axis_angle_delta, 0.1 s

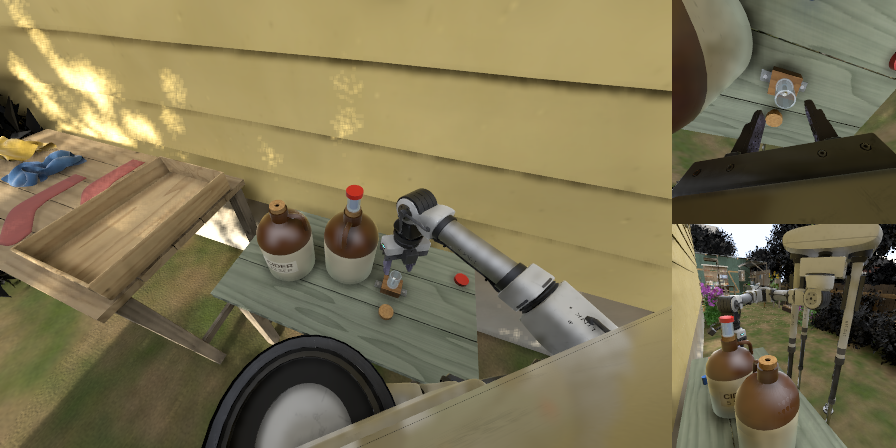R 504 -285 129, -9 1 -100, -14 -99 0, 56. Camera 245 -23 687, 63 -19 -75, -29 -96 0

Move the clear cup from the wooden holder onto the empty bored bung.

position: 0.1 -0.3 -0.7
